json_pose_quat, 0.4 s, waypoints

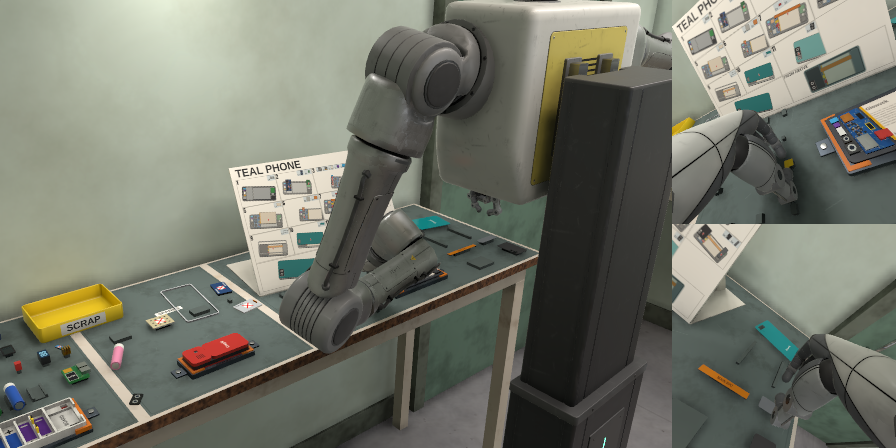R 424 -466 98, 0 0 -100, 100 -4 0, 8, tips 17 33 123, 18 68 124, 7 47 80, -11 44 71. L 397 8 10, 1 -9 -100, -99 -15 0, 7, tips 17 -34 122, 18 -68 124, 7 -47 81, -11 -44 71. Base. Camera -518 901 697, 69 -62 -37, -66 -75 2
{"right": {"position": [0.424, -0.466, 0.098], "rotation": [0.001, -0.722, -0.692, 0.002], "gripper": 0.008, "thumb": [0.017, 0.033, 0.123], "index": [0.018, 0.068, 0.124], "middle": [0.007, 0.047, 0.080], "ring": [-0.011, 0.044, 0.071]}, "left": {"position": [0.397, 0.008, 0.010], "rotation": [0.031, 0.758, -0.651, 0.035], "gripper": 0.007, "thumb": [0.017, -0.034, 0.122], "index": [0.018, -0.068, 0.124], "middle": [0.007, -0.047, 0.081], "ring": [-0.011, -0.044, 0.071]}, "base": [0.000, 0.000, 0.000]}

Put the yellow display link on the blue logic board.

{"right": {"thumb": [0.016, 0.033, 0.123]}, "left": {"gripper": 0.001, "thumb": [0.018, -0.039, 0.122], "index": [0.019, -0.063, 0.124], "ring": [-0.011, -0.044, 0.072]}}
